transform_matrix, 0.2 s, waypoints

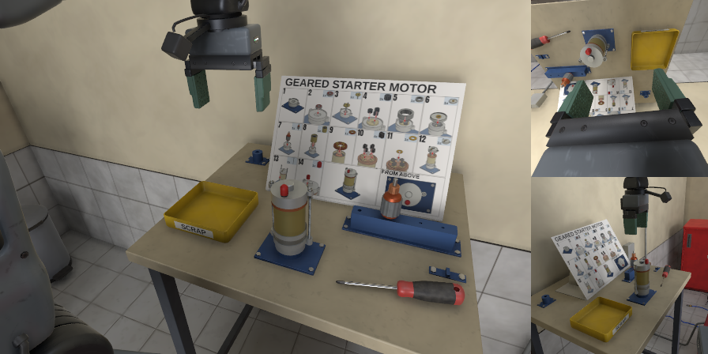R 400 -146 320, 0 0 -100, 17 98 0, 94. Base. Camera -84 -273 471, 85 14 -51, 13 -99 -6
matrix: -0.985 0.174 -0.001 0.400 0.174 0.985 -0.001 -0.146 0.001 -0.001 -1.000 0.320; gripper: 0.094
base: 0.000 0.000 0.000

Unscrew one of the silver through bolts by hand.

matrix: -0.875 0.485 -0.001 0.395 0.485 0.875 -0.001 -0.136 0.001 -0.001 -1.000 0.314
